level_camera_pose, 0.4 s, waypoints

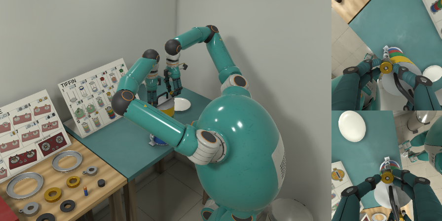R 33 836 1378, 0 100 1, 58 1 -81, 24, tips 0 -21 145, 12 20 147, -12 20 146. L -63 839 1275, 0 100 1, -8 -1 100, 24, tips 0 21 145, 12 -20 146, -12 -20 146. Base. Camera 1945, 0 57 82, 100 0 0
R508709595500600501558501419024t500500500i500500500m500500500 L484710569500600501492499600024t500500500i500500500m500500500 B500500500

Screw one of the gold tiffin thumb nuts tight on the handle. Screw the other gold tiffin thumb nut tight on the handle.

R508709594501600501600499491027t500499500i500501500m500501500 L484710568500600501420499560026t500501500i500499500m500499500
